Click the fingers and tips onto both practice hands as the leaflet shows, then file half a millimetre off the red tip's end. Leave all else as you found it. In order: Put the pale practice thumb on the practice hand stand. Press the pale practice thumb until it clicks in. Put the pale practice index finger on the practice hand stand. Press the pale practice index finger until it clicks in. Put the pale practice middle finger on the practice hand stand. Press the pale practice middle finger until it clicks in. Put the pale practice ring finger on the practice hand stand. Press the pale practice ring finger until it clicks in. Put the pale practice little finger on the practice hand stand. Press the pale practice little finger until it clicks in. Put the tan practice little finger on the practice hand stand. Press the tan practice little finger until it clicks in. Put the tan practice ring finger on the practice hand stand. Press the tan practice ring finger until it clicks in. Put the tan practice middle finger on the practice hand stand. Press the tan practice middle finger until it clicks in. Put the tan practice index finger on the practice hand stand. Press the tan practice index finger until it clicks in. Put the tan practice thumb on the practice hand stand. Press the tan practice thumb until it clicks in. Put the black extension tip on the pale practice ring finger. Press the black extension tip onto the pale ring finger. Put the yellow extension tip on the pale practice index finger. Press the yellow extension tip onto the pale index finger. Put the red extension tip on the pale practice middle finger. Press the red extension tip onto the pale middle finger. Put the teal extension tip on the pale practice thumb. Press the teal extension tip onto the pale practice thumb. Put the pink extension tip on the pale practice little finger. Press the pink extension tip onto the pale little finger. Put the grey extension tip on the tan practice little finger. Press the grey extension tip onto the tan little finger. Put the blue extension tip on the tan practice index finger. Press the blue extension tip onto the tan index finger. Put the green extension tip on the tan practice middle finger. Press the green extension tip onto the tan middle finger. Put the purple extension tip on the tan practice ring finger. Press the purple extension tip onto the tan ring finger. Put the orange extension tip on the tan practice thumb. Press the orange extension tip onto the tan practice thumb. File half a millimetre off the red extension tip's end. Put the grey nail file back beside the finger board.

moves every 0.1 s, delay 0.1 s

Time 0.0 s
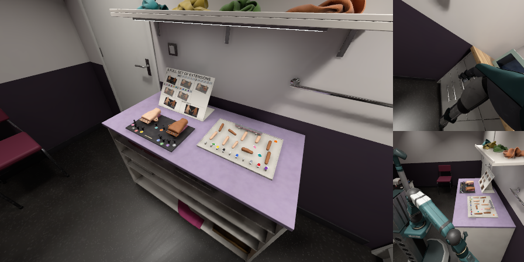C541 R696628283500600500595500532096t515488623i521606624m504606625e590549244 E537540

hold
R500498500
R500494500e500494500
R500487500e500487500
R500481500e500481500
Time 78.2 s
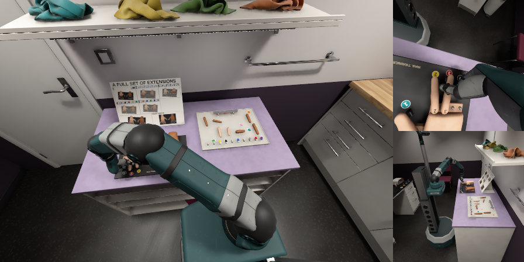C552 R404687342520580557464560429000t551537621i521548621m506540564e467579302 E491552

hold
Rt503500499i500499500
Rt503500499
Rt503500499
hold
R500497500
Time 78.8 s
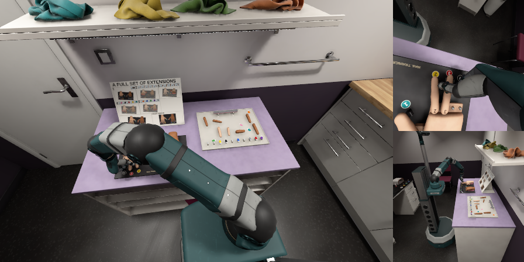C552 R404687342520580557464560429000t556537619i521547621m506540564e467579302 E491552

R499494500
R499487500
R500481500
R500481500
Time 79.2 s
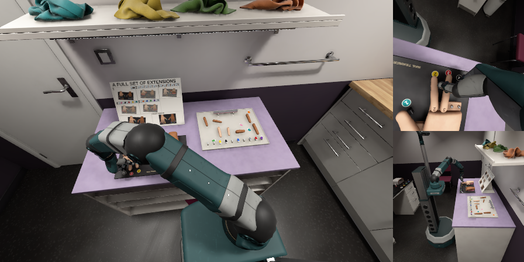C552 R403684342520580557464560429000t557537619i521547621m506540564e468578302 E491552

R500486500
R500493500
hold
hold
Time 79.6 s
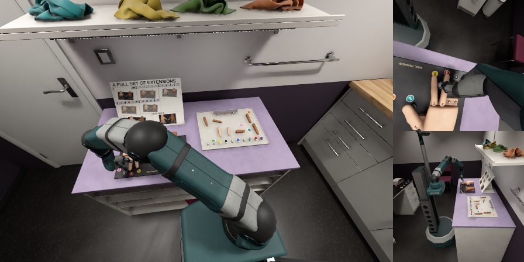C552 R403678342520580557465560428000t557537619i521547621m506540564e469575301 E491552

hold
R497502503500493499500
R494504507500485498500
R491509512500476497500
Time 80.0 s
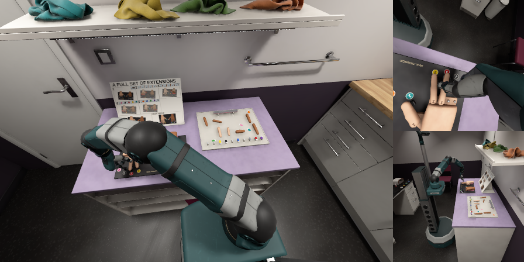C552 R402678343517579558470561426000t557537619i521547621m506540564e469576302 E491552

R489512515499471496500
R491515513499476497500
R495516508499485498500
R498514504500492500500
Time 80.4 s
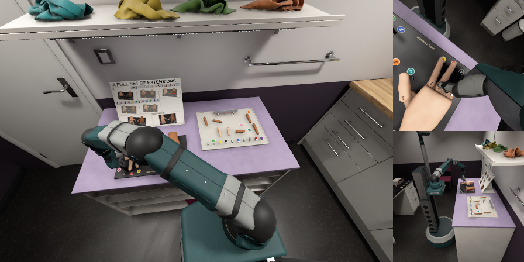C552 R398684349499580560501560420000t557537619i521547621m506540564e466584304 E491552

R500512501
R501512501500500500500t499501500
R501513503
Rt497504500
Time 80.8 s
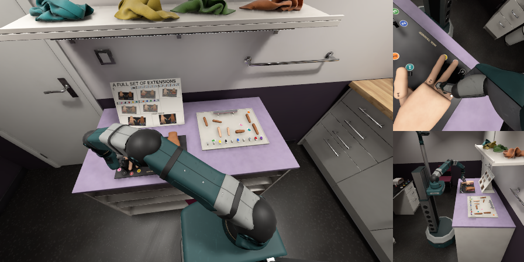C552 R396686349497580560505560420000t560532618i521547621m506540564e464588306 E491552

Rt495505501
Rt494505501
Rt494505501
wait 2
R501505505
R501499505t496505501
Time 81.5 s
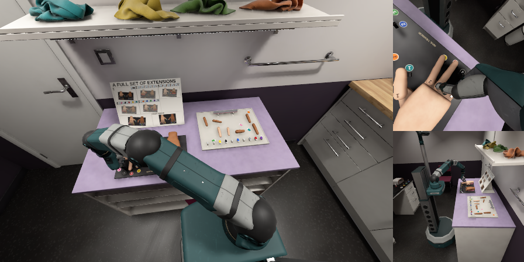C552 R396686349498580560505560420000t559532619i521547621m506540564e463588306 E491552

R501490504t497505500
R501481502t499502500
R501479500t501500500
R500485500
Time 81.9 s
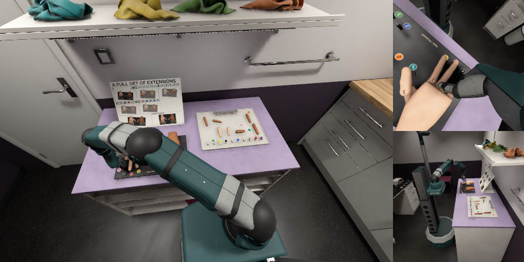C552 R397682349497580560505560420000t556537619i521547621m506540564e465585305 E491552

R499493500
hold
R501500500
hold
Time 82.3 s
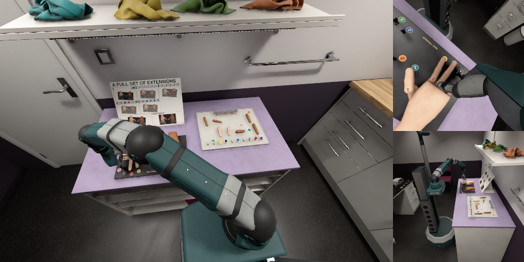C552 R397678349497580560504560420000t557537619i521547621m506540564e466583304 E491552

Rt497505499
Rt498505499
hold
hold
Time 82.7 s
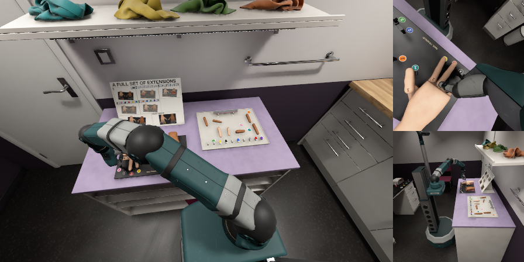C552 R397678349497580560504560420000t555540618i521547621m506540564e466583304 E491552

hold
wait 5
R504497501
R510494504
R525492510
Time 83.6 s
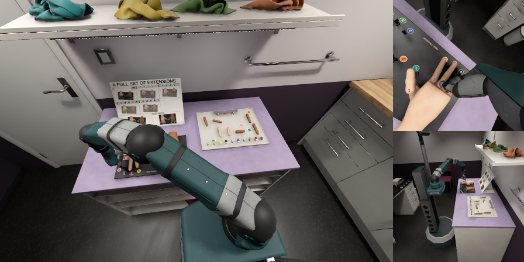C552 R398678350497580560504560420000t555541618i521547621m506540564e467582304 E491552

R542493516
R558495521
R567498524500499500500
R570500525
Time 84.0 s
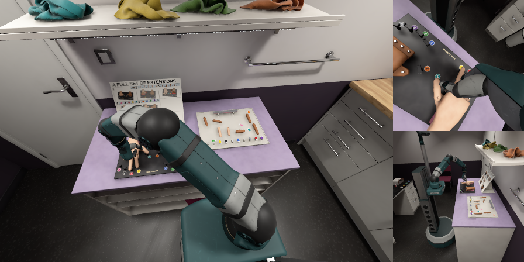C552 R422675359496580560504561421000t555541618i521547621m506540564e480567308 E491552

R571500525500499499500
R571500525
R571500526
R571500527499502499500
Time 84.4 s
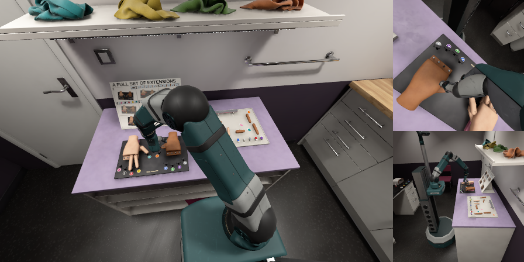C552 R449675368495580560506561421000t555541618i521547621m506540564e491559311 E491552

R571499527499503500500
R571499527500503500500
R570500527500504500500
R570500527500504500500
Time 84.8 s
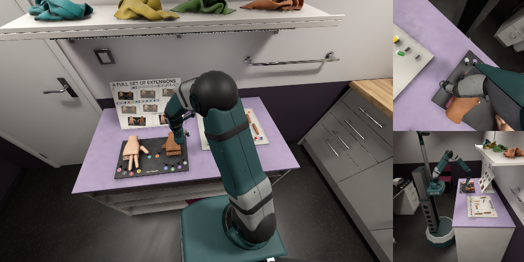C552 R479675379498580560503560420000t555541618i521547621m506540564e506554316 E491552

R570501527500504500500
R569501527500504500500
R566502526500505500500
R555507522500505500500
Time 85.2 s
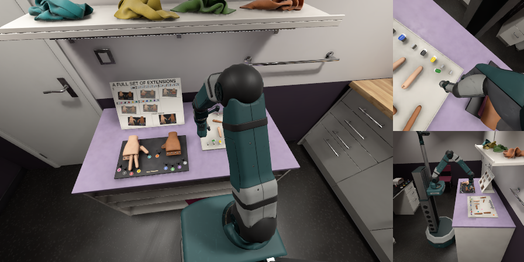C552 R509676391501580560498560420000t555541618i521547621m506540564e520553321 E491552

R543514517500504500500
R530519513500503500500
R520521509500503500500
R513517506500503500500
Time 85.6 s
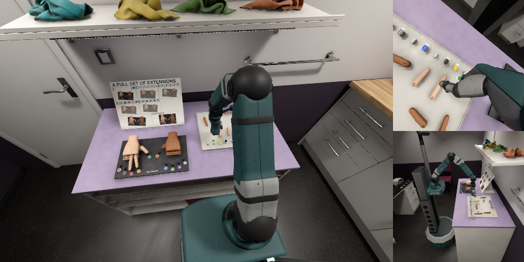C552 R526682397504580560494560420000t555541618i521547621m506540564e528557328 E491552

R508511504
R504505502
hold
R500500500
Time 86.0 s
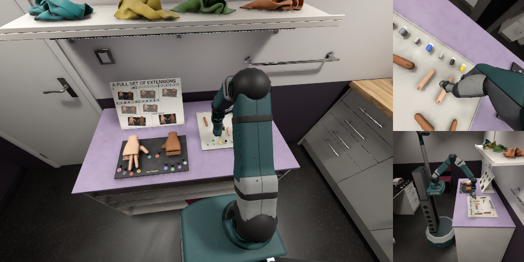C552 R529686399506580560493560420000t555541618i521547621m506540564e530561332 E491552

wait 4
R500505500
R501510499500501500500
R501515499
R501517500
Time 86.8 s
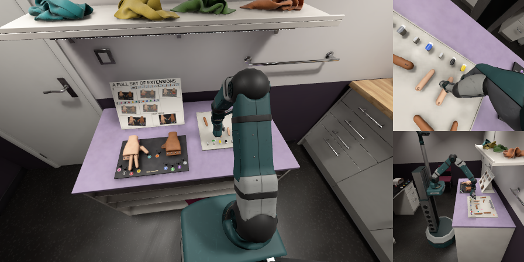C552 R529688398506580560492560420000t555541618i521547621m506540564e530562333 E491552

R501514500
R500508500
hold
R500501500
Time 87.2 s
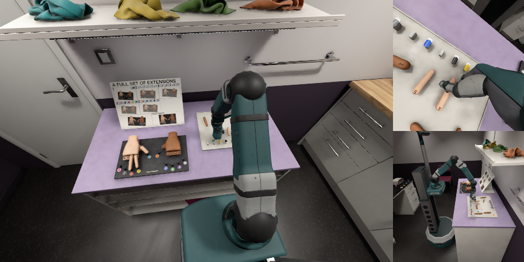C552 R530694398506580560492560420000t555541618i521547621m506540564e529565336 E491552

hold
hold
Rt494500502
hold
Rt494500502
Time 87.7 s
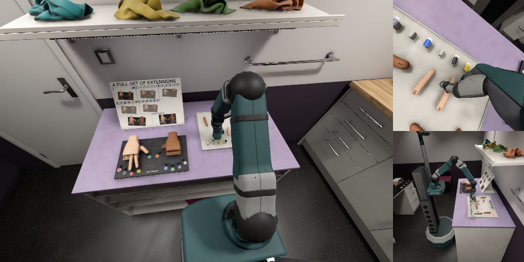C552 R530694398506580560492560420000t552541619i521547621m506540564e530566336 E491552

Rt494500501
Rt494499501
Rt494499502i500501501
Rt494500501
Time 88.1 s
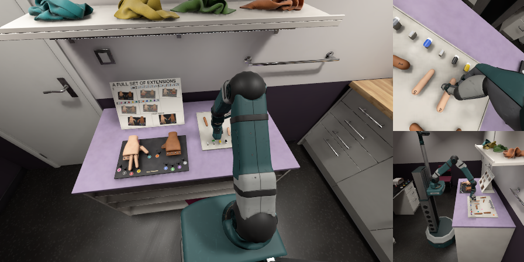C552 R530694398506580560492560420000t547540620i520547621m506540564e530566336 E491552

Rt494501501
Rt494502501
Rt495503501
Rt496504500i501502500
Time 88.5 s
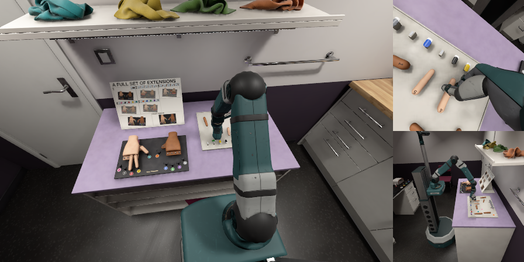C552 R530694398506580560492560420000t546540621i520547621m506540564e530566336 E491552

hold
hold
R500498500
R500494499
R499488499
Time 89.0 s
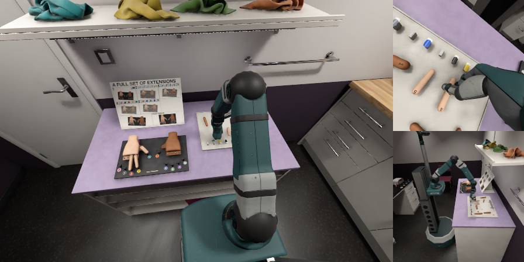C552 R530693398506580560492560420000t546542621i521550622m506540564e530565335 E491552

R497481499
R491471496
R483465491500499500500
R469465485
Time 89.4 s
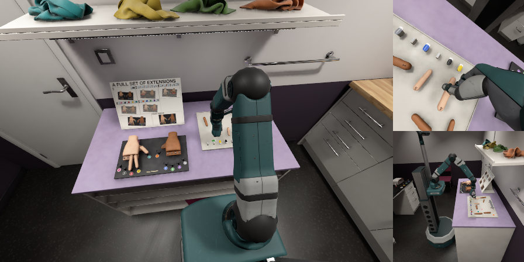C552 R527684397506580560492560421000t546542621i521550622m506540564e529560331 E491552

R456470480
R445482475500501500500
R438493472500502500500
R435499470500502500500
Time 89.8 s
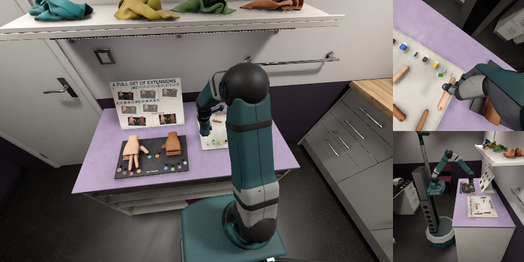C552 R507673387506580560492561421000t546542621i521550622m506540564e522552320 E491552

R434500470500502500500
R434501470500502500500
R433501470500502500500
R433501470500503501500
